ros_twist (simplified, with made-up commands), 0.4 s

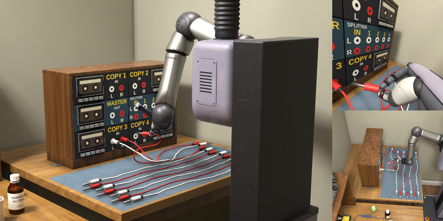R 511 -156 910, 69 0 -73, 20 -96 18, 0, tips 12 31 104, 15 45 105, 6 38 53, -9 36 47. Base. Camera -802 1023 1334, 71 -68 -19, -69 -72 0

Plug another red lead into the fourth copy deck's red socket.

twist: {linear: {x: 0.095, y: -0.096, z: -0.061}, angular: {x: -0.01, y: -0.02, z: -0.26}}
gripper: {position: 0.000}
thumb: {thumb_x: -0.001, thumb_y: -0.018, thumb_z: 0.008}
index: {index_x: -0.003, index_y: 0.018, index_z: 0.009}
middle: {middle_x: 0.000, middle_y: 0.000, middle_z: 0.000}
ring: {ring_x: 0.000, ring_y: 0.000, ring_z: -0.003}
cmd_vel: {linear: {x: 0.000, y: 0.000}, angular: {z: 0.000}}
